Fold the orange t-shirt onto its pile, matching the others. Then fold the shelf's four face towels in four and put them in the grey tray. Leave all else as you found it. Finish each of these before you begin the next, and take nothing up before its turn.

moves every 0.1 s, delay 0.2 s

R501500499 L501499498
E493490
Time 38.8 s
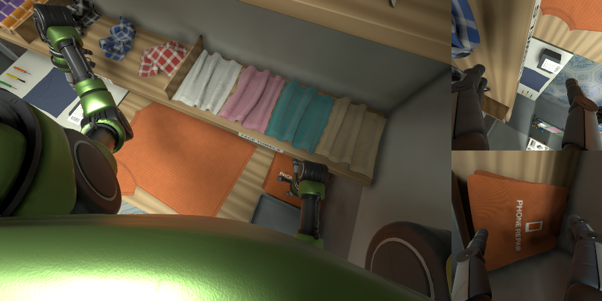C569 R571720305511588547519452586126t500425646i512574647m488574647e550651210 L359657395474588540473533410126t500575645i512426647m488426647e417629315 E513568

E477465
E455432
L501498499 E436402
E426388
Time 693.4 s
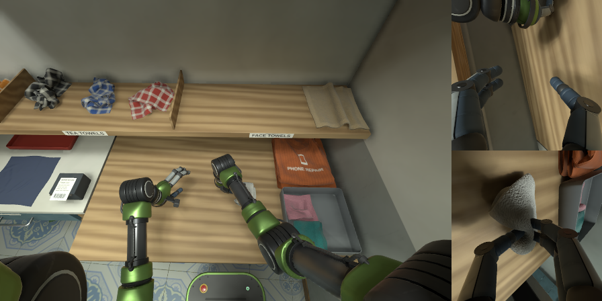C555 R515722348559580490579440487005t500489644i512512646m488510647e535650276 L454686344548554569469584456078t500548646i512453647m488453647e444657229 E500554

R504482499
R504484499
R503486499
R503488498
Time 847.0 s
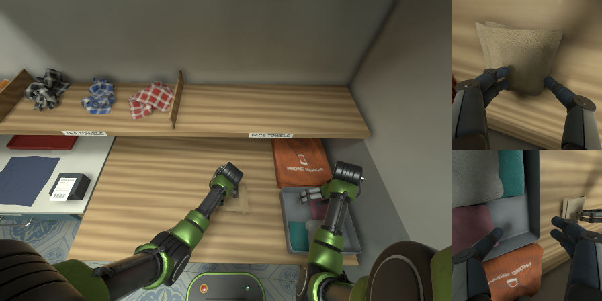C555 R585703330456590501410456501079t500452645i512547646m488547646e556657252 L499729349525596509403525504056t500537645i512464646m488464646e458652271 E500554

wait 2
L496494499
L493489499
L490482499501499499500
L487477499500498498500
L484473498499494494500
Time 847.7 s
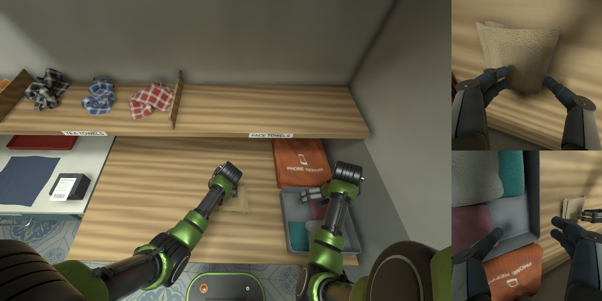C555 R585703330456590501410456501079t500452645i512547646m488547646e556657252 L497727349525596509403525504056t500537645i512464646m488464646e457653270 E500554

L481471497496490490500
L480471496495487487500
L480472495495486486500
L480473494497485485500
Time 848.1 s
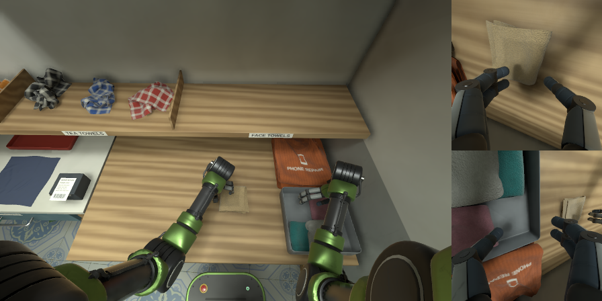C555 R585703330456590501410456501079t500452645i512547646m488547646e556657252 L492718349533594509406533494056t500537645i512464646m488464646e453654267 E500554

L480474493499484485500
L479475493502484486500
L479476493504483487500
L479476494505483487500
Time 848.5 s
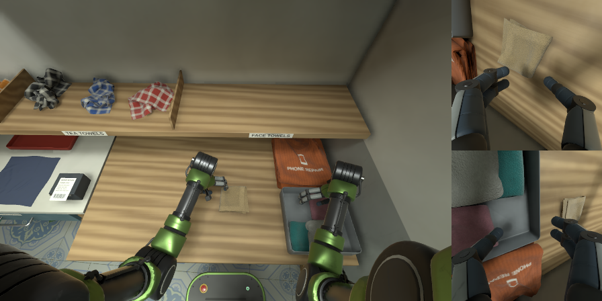C555 R585703330456590501410456501079t500452645i512547646m488547646e556657252 L486710347545588514415548478056t500537645i512464646m488464646e448656261 E500554

L479477493506483487500
L479478493506483487500
L479478493507483487500
L479478493507482487500
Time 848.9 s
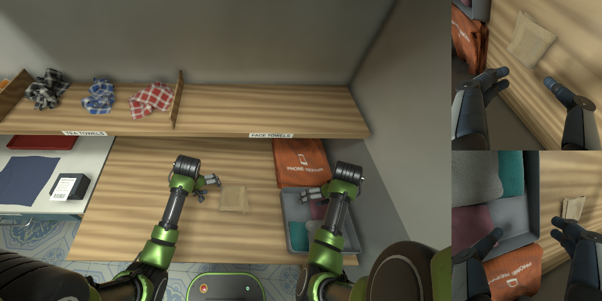C555 R585703330456590501410456501079t500452645i512547646m488547646e556657252 L480702346553580529428561466056t500537645i512464646m488464646e444657252 E500554

L479478493507482487500
L479479493507482487500
L478479493508483488500
L477478493509483489500
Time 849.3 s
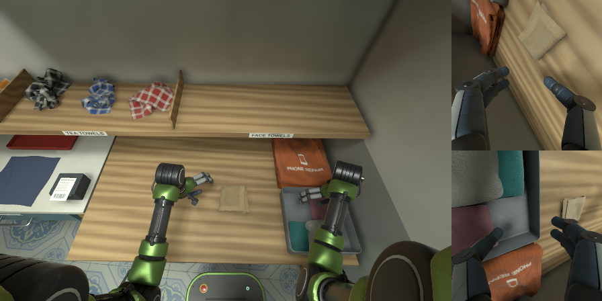C555 R585703330456590501410456501079t500452645i512547646m488547646e557657252 L473695344557569545445572459056t500537645i512464646m488464646e442658242 E500554

L477478493510483490500
L479481493509484491500
L481484494508486492500
L485487495507489494500
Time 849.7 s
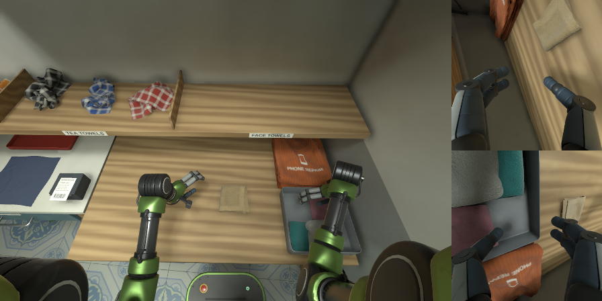C555 R585703330456590501410456501079t500452645i512547646m488547646e557657252 L466688343554557562462582458056t500537645i512464646m488464646e442657231 E500554

L489490496505492496500
L493494497503495497500
hold
L498498499
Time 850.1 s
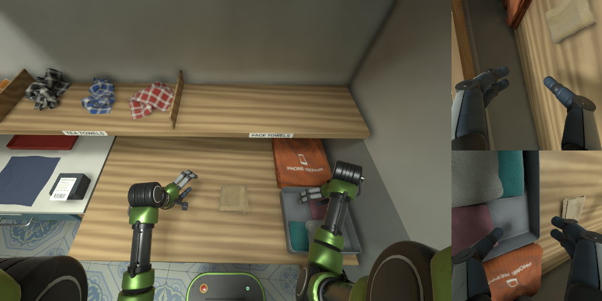C555 R585703330456590501410456501079t500452645i512547646m488547646e557657253 L462685342550550570471587459056t500537645i512464646m488464646e443656225 E500554

hold
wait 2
R494499500500500499500t500496500i500503500m500504500
R487499502500500498500
R477500504500500497500m500503500
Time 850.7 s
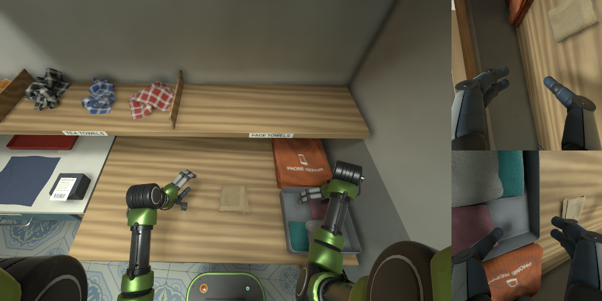C555 R585703330456590501410456501079t500452645i512548646m488547646e557657252 L462684342550549571472587459056t500537645i512464646m488464646e443656225 E500554

R470500506500500496500
R460501509500500495500
R453501511500500494500
R448502512500500494500
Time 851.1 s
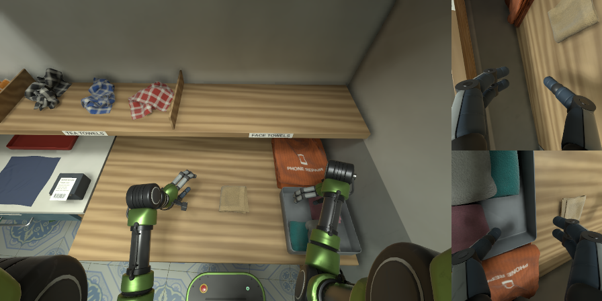C555 R578704332459591501409459501085t500448645i512550646m488551646e555658251 L461684342550549571472587459056t500537645i512464646m488464646e443656225 E500554

R446503512500500494500
R445505511500500494500
R445507511500500493500
R445510511501500493500
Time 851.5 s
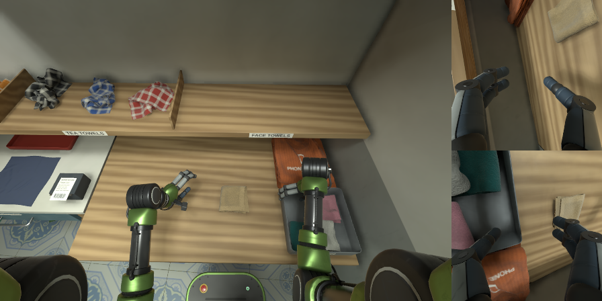C555 R564704335465594500406465501085t500448645i512550646m488551646e553658251 L462684342550549571472587459056t500537645i512464646m488464646e443656225 E500554

R445513512501500493500
R446517511500500493500
R448519511500500493500
R450521510500500493500
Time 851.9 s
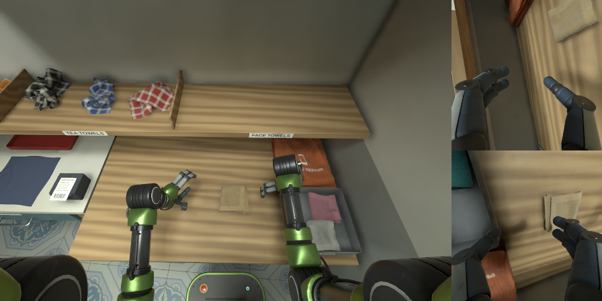C555 R547707339473596501404473501085t500448645i512550646m488551646e552657253 L462684342550549571472587459056t500537645i512464646m488464646e443656225 E500554

R452523510500500493500
R456527509500500494500
R459531508500500495500
R465532506500500496500
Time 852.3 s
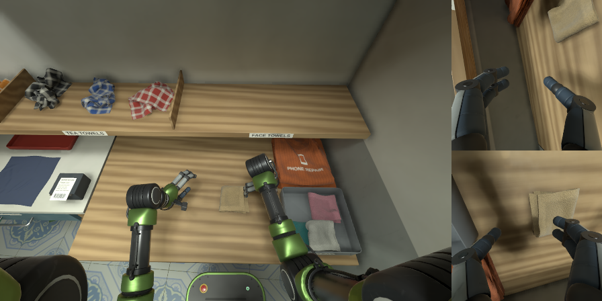C555 R529715344482598500402482502085t500448645i512550646m488551646e546656262 L462684342550549571472587459056t500537645i512464646m488464646e443656224 E500554

R471531505501500497500
R479526504501500498500
R485521503501500498500
R492513501500500499500
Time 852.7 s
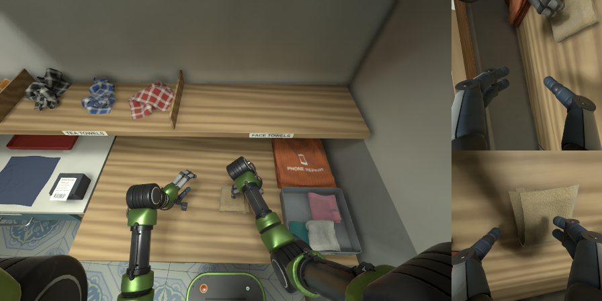C555 R518725346487599500401487502085t500448645i512550646m488551646e541654268 L462684342550549571472587459056t500537645i512464646m488464646e443656224 E500554

hold
R499502499
hold
hold
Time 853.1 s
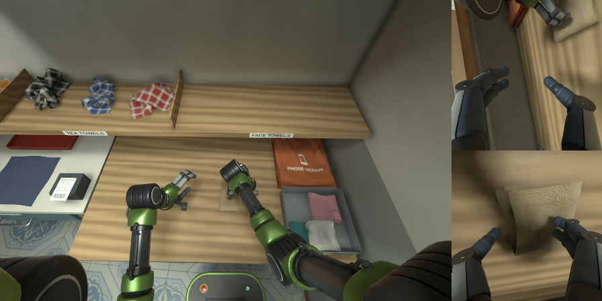C555 R515730347488599500401488502085t500448645i512550646m488551646e540653270 L462684342550549571472587459056t500537645i512464646m488464646e443656224 E500554

R500501499
R501503499
R501507499
R501509499
R501511499
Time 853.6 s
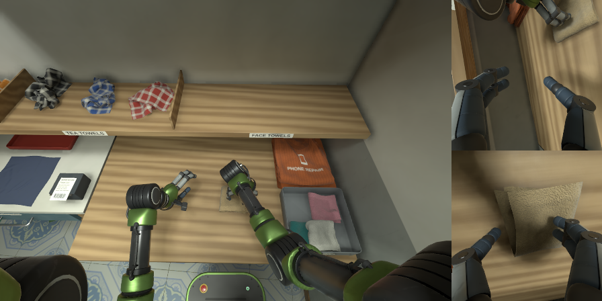C555 R515731347488599500401488502085t500448645i512550646m488551646e540653271 L462684342550549571472587459056t500537645i512464646m488464646e443656224 E500554

R501511500
R501510500
R500508500
R500505499
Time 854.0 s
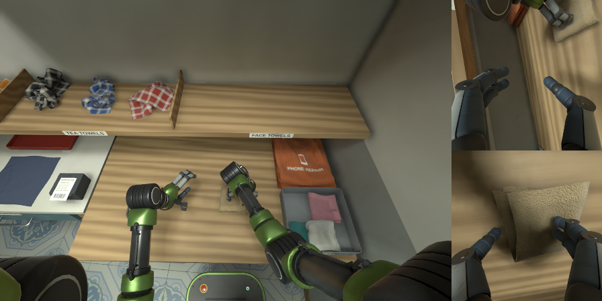C555 R515734347488599500401488502085t500448645i512550646m488551646e539653271 L462684342550549571472587459056t500537645i512464646m488464646e443656224 E500554

hold
hold
hold
Ri500501500
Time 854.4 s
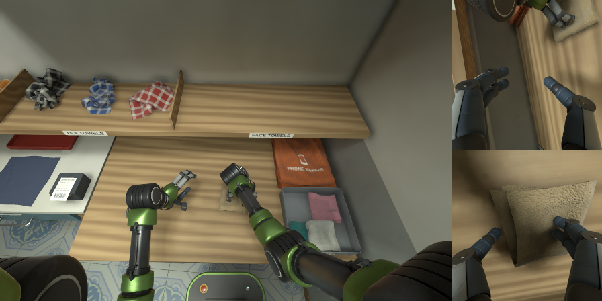C555 R515736347488599500401488502086t500448645i512550646m488551646e539652272 L462684342550549571472587459056t500537645i512464646m488464646e443656224 E500554

hold
R500501499
Ri500501501
R500502499
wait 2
R500501499i500501500
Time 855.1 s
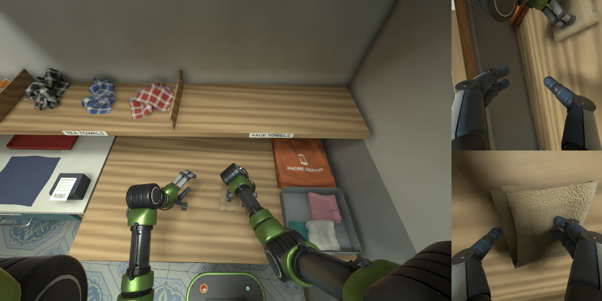C555 R515736347488599500401488501086t500448645i512551647m488551646e539652272 L462684342550549571472587459056t500537645i512464646m488464646e443656224 E500554

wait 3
R500501499m500500501
R500502499
R500502499500500500500
hold
Ri500502499
hold
hold
R499502499t500506500i500495500m500497499
R497502499i500494500
R495502499m500496499
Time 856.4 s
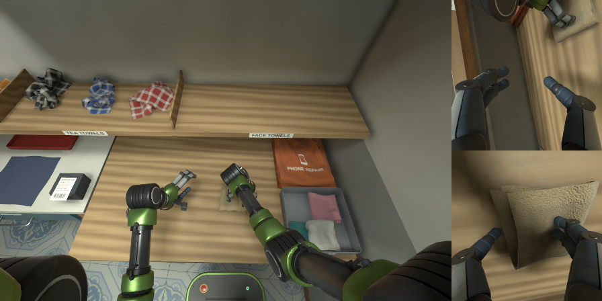C555 R515737347487599500401487501086t500448645i512551646m488551647e539652273 L462684342550549571472587459056t500537645i512464646m488464646e443656225 E500554

R495502499500500500500t500506500i500494500m500494500
R495501499500500501500t500506501i500494501m500494501
R496501499i500494501m500494501
R496501499500500501500t500505500i500494500m500494500
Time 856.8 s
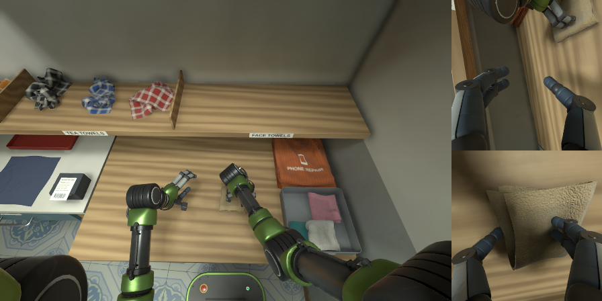C555 R514737347487599500401487501075t500454645i512546646m488546646e538652273 L462684342550549571472587459056t500537645i512464646m488464646e443656225 E500554

R496502499500500502500t500505500i500495500m500495500
R496502499t500505500i500495500m500495500
R496501499500500502500t500505500i500495500m500495500
R496501499500500502500t500505500i500495500m500495500
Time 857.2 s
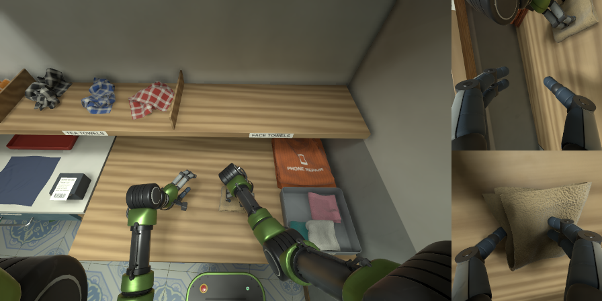C555 R512737347486599500401486501065t500458645i512540646m488540646e538652273 L462684342550549571472587459056t500537645i512464646m488464646e443656225 E500554

R496501499500500502500t500505500i500495500m500495500
R496501498500500503500t500505500i500495500m500495500
R496502498500500503500t500505500i500495500m500495500
R497501499500500503500t500505500i500496500m500496500
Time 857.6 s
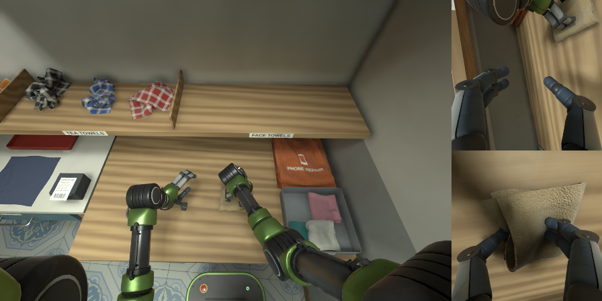C555 R511737347484599500401484501056t500463645i512536646m488536646e538652273 L462684342550549571472587459056t500537645i512464646m488464646e443656225 E500554

R497501499500500503500t500505500i500496501m500496501
R497502499500500504500t500505500i500496501m500496501
R496502499500500505500t500505500i500496500m500496500
R496501498500500505500t500505500i500495500m500495500
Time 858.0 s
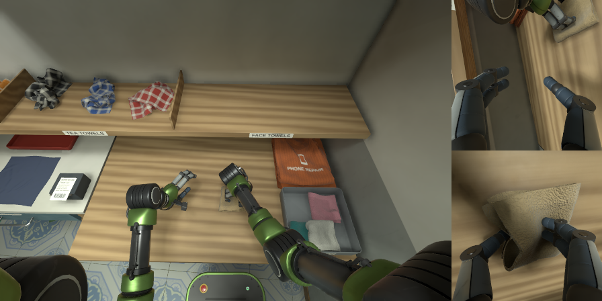C555 R509737347480598500402480501046t500468645i512531646m488531646e539652273 L462684342550549571472587459056t500537645i512464646m488464646e443656225 E500554

R496501498500500505500t500505500i500495500m500495500
R496501499500500506500t500505500i500495500m500496500
R496501499500500507500t500505500i500495500m500495500
R496501499500500508500t500505500i500495500m500496500
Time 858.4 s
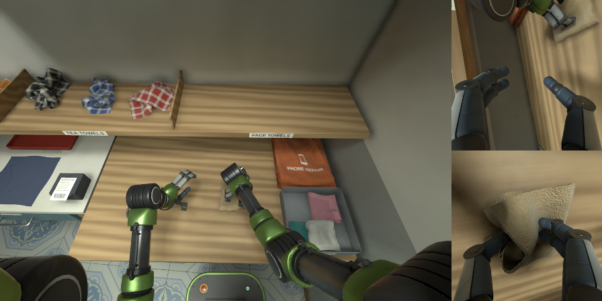C555 R508737347475597501403475501036t500473645i512526646m488526646e539653272 L462684342550549571472587459056t500537645i512464646m488464646e443656225 E500554

R497501499500500509500t500504500i500495500m500496500
R497501499500500509500t500504500i500495500m500496500
R498501499500500509500t500504500i500495500m500496500
Rt500504500i500495500m500496500
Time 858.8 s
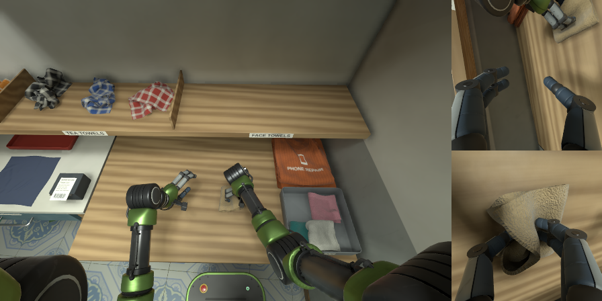C555 R507736347467594501406467501026t500478645i512521647m488521646e541653271 L462684342550549571472587459056t500537645i512464646m488464646e443656225 E500554

R499501498t500504500i500495500m500496500
R499502499500500502500t500504500i500495500m500495500
Rt500505500i500494500m500495500
Rt500499500i500493499m500494500
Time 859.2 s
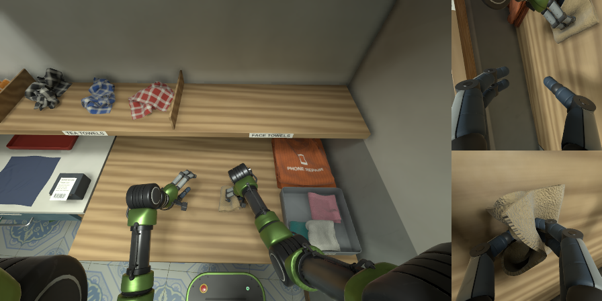C555 R506737347462592501408462501021t500481645i512518647m488519647e542653270 L462684342550549571472587459056t500537645i512464646m488464646e443656225 E500554

Rt500499500i500492499m500494499
Ri500497499m500493499
Rm500492499
hold
Rt500504499i500494498m500495498
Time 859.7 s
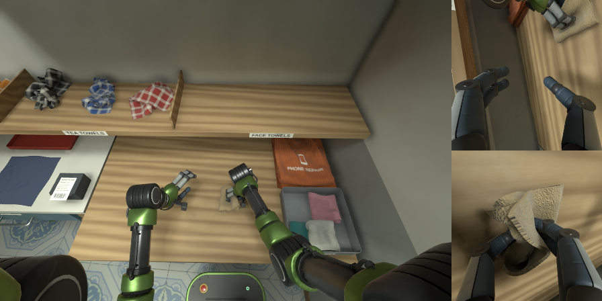C555 R506736347461592501408461501018t500481645i512516648m488516648e542653270 L462684342550549571472587459056t500537645i512464646m488464646e443656225 E500554

Rt500512496i500487496m500489495
Rt500520492i500481493m500483492
Rt500521491i500481492m500482492
Ri500482492
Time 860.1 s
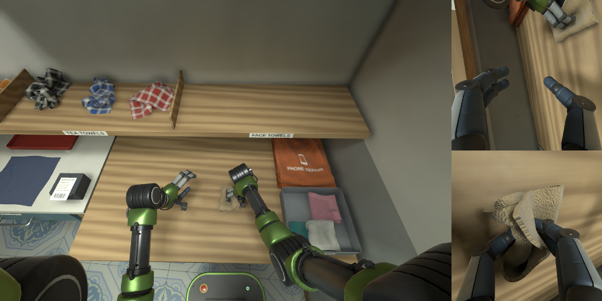C555 R506737347460592501408460501013t500484645i512513647m488513647e542653270 L462684342550549571472587459056t500537645i512464646m488464646e443656225 E500554

hold
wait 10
R501498498
R501495498500500501500
R500491498500501502500
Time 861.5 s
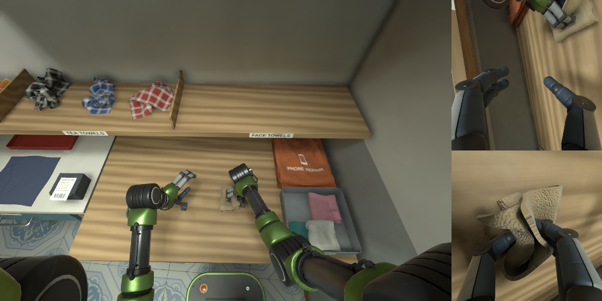C555 R506737347460592501408460501011t500485644i512513647m488512646e542653270 L462684342550549571472587459056t500537645i512464646m488464646e443656225 E500554

R500487499500501503500
R501482499500501505500
R501479499500500507500
R502479498500500508500
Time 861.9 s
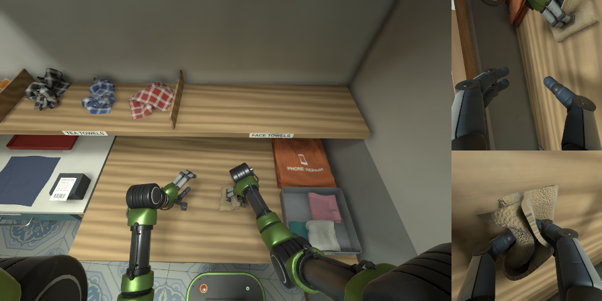C555 R506734347458591501409458501010t500485644i512512647m488512646e543654268 L462684342550549571472587459056t500537645i512464646m488464646e443656224 E500554

R502480498500500508500
R502484498500500506500
R502488498500500505500
hold
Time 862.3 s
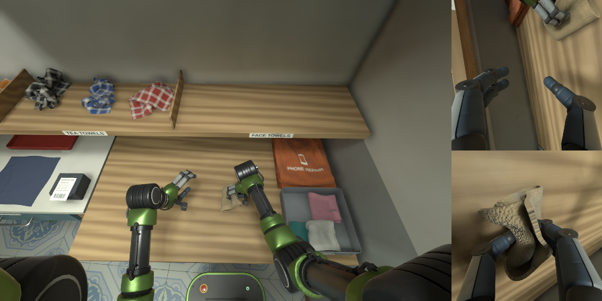C555 R506727347451587501413451501010t500486644i512512647m488512646e545655265 L462684342550549571472587459056t500537645i512464646m488464646e443656224 E500554

hold
R500498499
R500499499500500501500
R500499499
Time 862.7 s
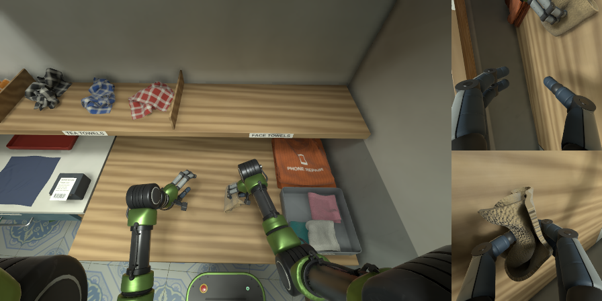C555 R506725346449586501414449501010t500486643i512512647m488512647e546655265 L462684342550549571472587459056t500537645i512464646m488464646e443656224 E500554

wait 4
R501495499500500501500
R502491499500500503500
R504485499500500504500
R506481499500500506500
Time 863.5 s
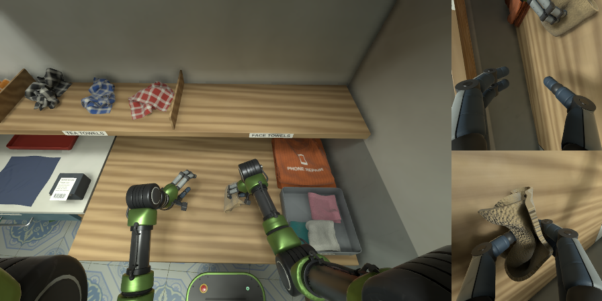C555 R506725346448585501415448501010t500486643i512512647m488512647e546655264 L462684342550549571472587459056t500537645i512464646m488464646e443656224 E500554

R509475498500500508500
R513472498500500509500
R516470497500500509500
R519470497500500509500
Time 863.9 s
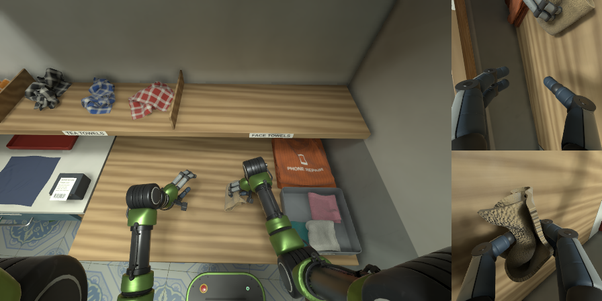C555 R508718346442582501418442501009t500486643i512513647m488512647e548656262 L462684342550549571472587459056t500537645i512464646m488464646e443656224 E500554

R523472495500500508500
R526474495500500508500
R529477494500500508500
R530480494500500507500
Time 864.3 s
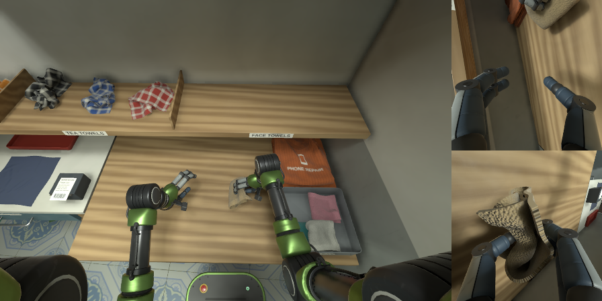C555 R514709345435576501424435501009t500486643i512513647m488513647e550656259 L462684342550549571472587459056t500537645i512464646m488464646e443656224 E500554

R531484493500500505500
R532487494500499504500
R533490494m500483492
R534492494
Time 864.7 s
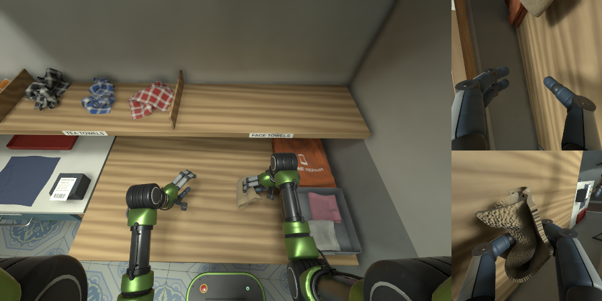C555 R524703344430571501429430501009t500487643i512513647m488513647e552657257 L462684342550549571472587459056t500537645i512464646m488464646e443656224 E500554

R532494494500500501500
R528496495
R523497496500500501500
R517498496
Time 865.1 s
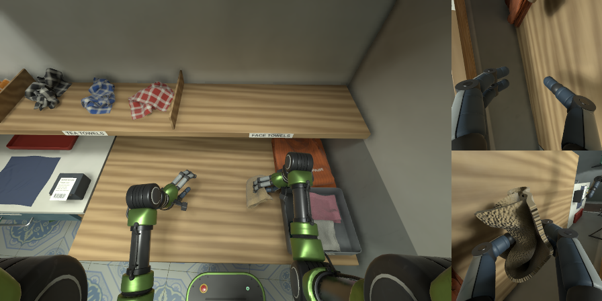C555 R533701342429570501430429501009t500487643i512513647m488513647e553657256 L462684342550549571472587459056t500537645i512464646m488464646e443656224 E500554

R511499497
hold
hold
hold
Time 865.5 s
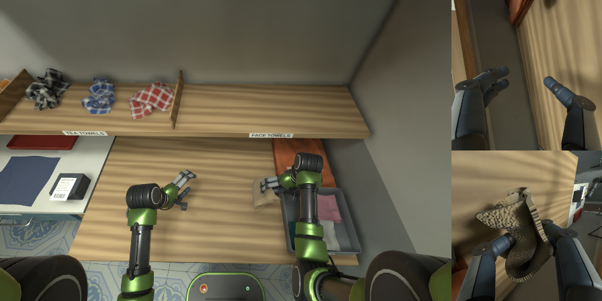C555 R539700341428569501431428501009t500487643i512513647m488513647e554657256 L462684342550549571472587459056t500537645i512464646m488464646e443656224 E500554

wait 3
R503499499
R506498499
R510498498
R514497497
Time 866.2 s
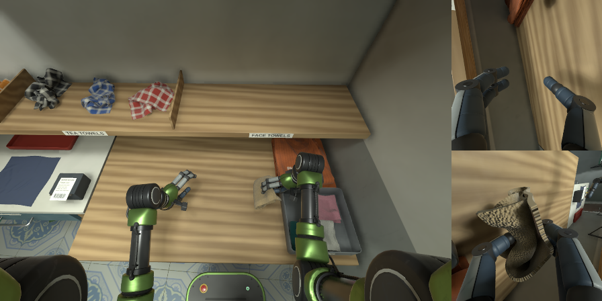C555 R540700341428570501430428501009t500487643i512513647m488513647e554657256 L462684342550549571472587459056t500537645i512464646m488464646e443656224 E500554

R519497496
R523497496
R525497496
R526498496
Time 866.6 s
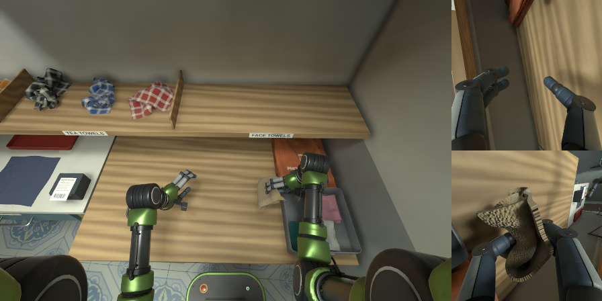C555 R546699340428569501431428501009t500487643i512513647m488513647e555657256 L462684342550549571472587459056t500537645i512464646m488464646e443656224 E500554

R526498496
R526499496
R526499495
R527499495
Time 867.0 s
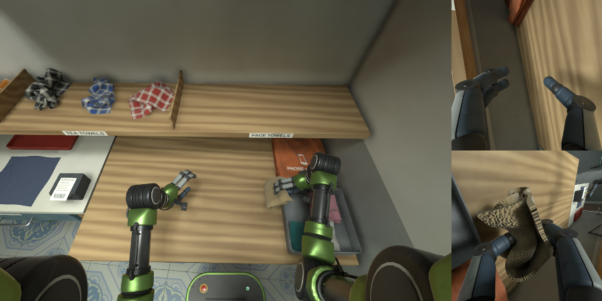C555 R554699339428569501431428501009t500487643i512513647m488513647e557657257 L462684342550549571472587459056t500537645i512464646m488464646e443656224 E500554

R529500495
R530500495
R530501495
R528501496
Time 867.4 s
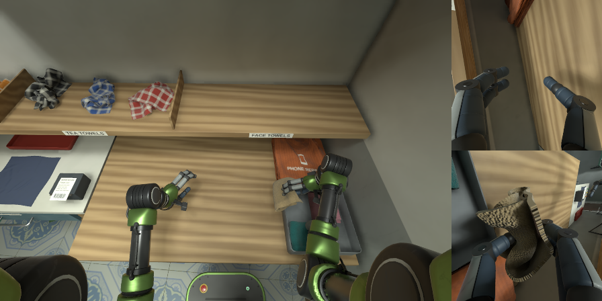C555 R563699338428569501431428501009t500487643i512513647m488513647e558656258 L462684342550549571472587459056t500537645i512464646m488464646e443656224 E500554

R526502496
R522503496
R517507496
R513510496
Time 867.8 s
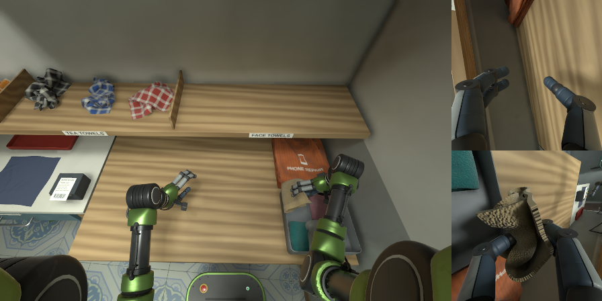C555 R572700337428569501431428501009t500487643i512513647m488513647e561656260 L462684342550549571472587459056t500537645i512464646m488464646e443656224 E500554

R510517497
R508523497
R505527498
R503528499
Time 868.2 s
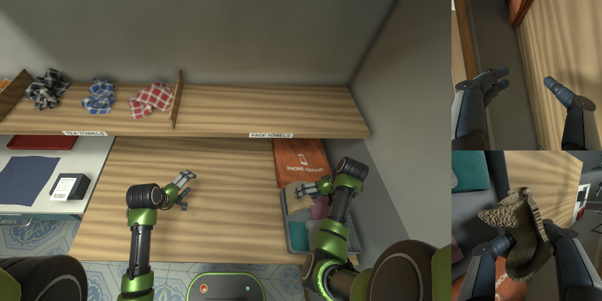C555 R575704336428569500431428501009t500487643i512513647m488513647e562656260 L462684342550549571472587459056t500537645i512464646m488464646e443656224 E500554

R501527499
R500527499
R499526499
R500525499
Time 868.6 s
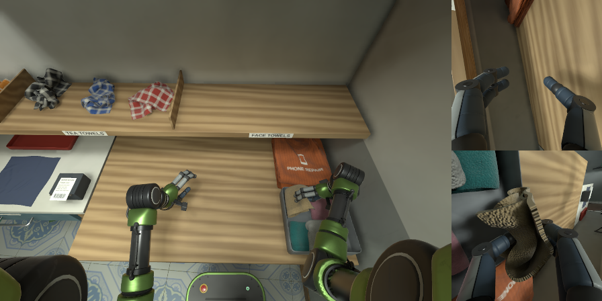C555 R576714336428569500431428501009t500487643i512513647m488513647e562656261 L462684342550549571472587459056t500537645i512464646m488464646e443656224 E500554

R504524499
R509522498
R516519498500501499500
R521515499
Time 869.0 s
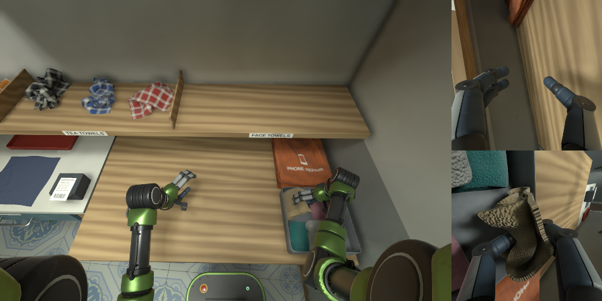C555 R577722336428569500431428501009t500487643i512513647m488513647e563655262 L462684342550549571472587459056t500537645i512464646m488464646e443656224 E500554

R523511499501501498500
R521510499500500497500
R512513499500500493500
R502516499500500489500
